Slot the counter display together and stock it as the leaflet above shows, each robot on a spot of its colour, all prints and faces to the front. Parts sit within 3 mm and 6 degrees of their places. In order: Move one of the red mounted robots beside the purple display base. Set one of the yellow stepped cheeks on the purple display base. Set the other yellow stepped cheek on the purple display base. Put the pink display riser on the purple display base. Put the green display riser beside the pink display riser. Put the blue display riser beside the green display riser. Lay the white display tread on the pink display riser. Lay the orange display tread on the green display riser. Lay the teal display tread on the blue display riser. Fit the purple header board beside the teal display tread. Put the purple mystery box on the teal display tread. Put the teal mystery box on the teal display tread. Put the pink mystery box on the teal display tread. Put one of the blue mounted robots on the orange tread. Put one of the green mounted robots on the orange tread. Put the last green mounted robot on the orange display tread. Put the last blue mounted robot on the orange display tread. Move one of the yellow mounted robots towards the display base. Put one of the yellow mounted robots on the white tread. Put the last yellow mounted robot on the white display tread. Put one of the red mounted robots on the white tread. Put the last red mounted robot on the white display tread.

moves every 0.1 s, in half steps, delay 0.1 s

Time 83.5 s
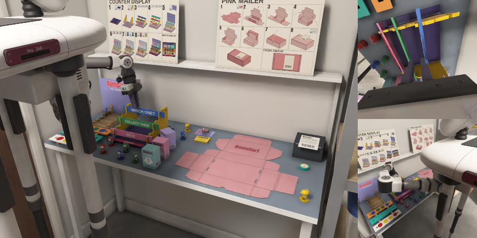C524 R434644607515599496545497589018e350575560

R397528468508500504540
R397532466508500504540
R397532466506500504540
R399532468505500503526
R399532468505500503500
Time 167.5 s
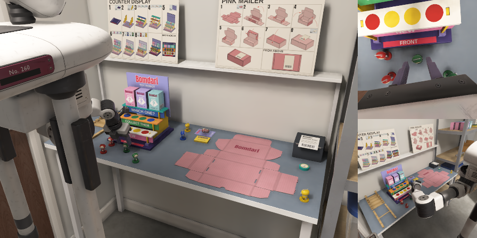C524 R431672565515591539594498467045e346588503

R504528513
R503520510
R501512504
hold
R500500500
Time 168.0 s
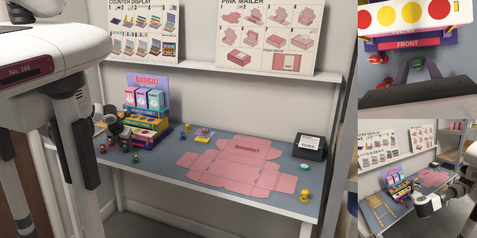C524 R431677567516591539594498467045e347591505

R500498500500500500485
hold
hold
hold
hold
hold
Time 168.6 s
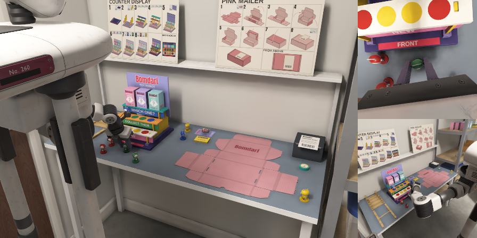C524 R431677567516591539594498467032e347591505

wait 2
R500484500
R501466504
R501444516500502500500e501466497
R506430532500504500500e510460505
R507424548500506500500e513454508
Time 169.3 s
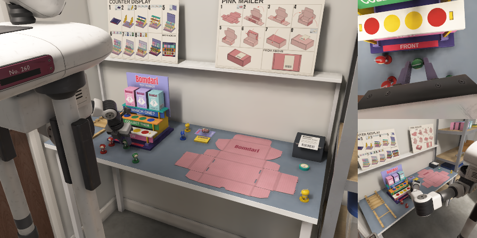C524 R432666570516591539594498465032e348584505

R511426560500510500500e517460513
R514432569500512500500e521472518
R514438575500512500500e530482528
R516452583500512500500e534492533
R516468587500508500500e540504540
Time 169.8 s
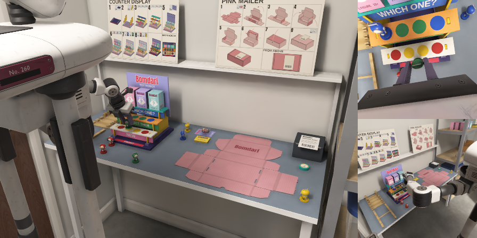C524 R435650586520591537590498457032e355578511

R516480583500506500500e543516543
R513490573e540518538
R510498556e532510527
R508502537503500501500e523506518
R504502520
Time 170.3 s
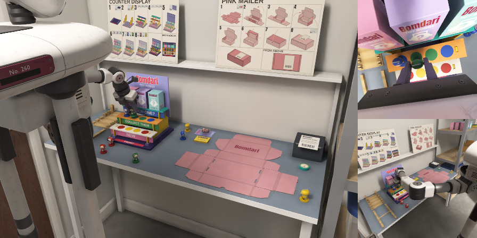C524 R440646606521591537588498453032e364581520

R500502506
hold
hold
hold
R501508502
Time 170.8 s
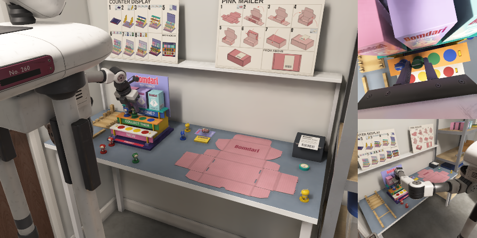C524 R440647606521590537588499453032e364581520

R501514504
R501516504500502500500
R501514502500502500506
R500508500
hold
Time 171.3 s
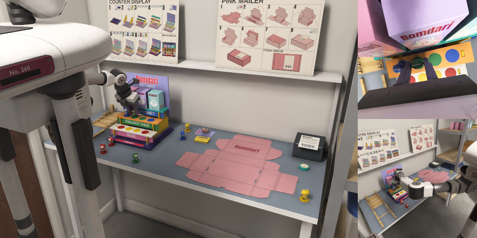C524 R440650607521590537588499452032e365583521

hold
hold
R500500500
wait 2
R496484493
R493468485
R492462482500498500500
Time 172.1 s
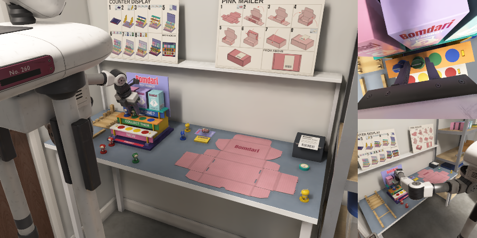C524 R439648606522590537588499452038e364581520

R493470477500496500500
R500486462500488500500
R506504448500478500500
R511518429500470500500
R513524418499464498507
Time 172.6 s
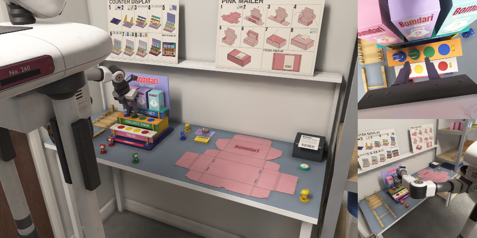C524 R439644596517590539593499463038e360575516

R512528414499462498500
R512528414500462500500
R511530418498462501500
R511530425498462501500
R511530429500462500500
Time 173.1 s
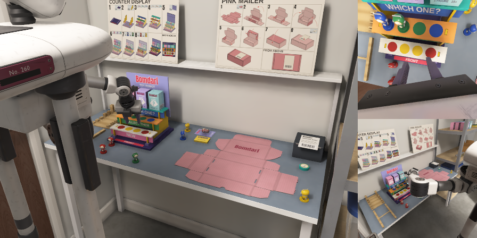C524 R442653572501591542600499500045e361571516

R511532431500462500500
R511532431500462500500
R511532429498460501500
R510532427497460499500
R511532429499462498500
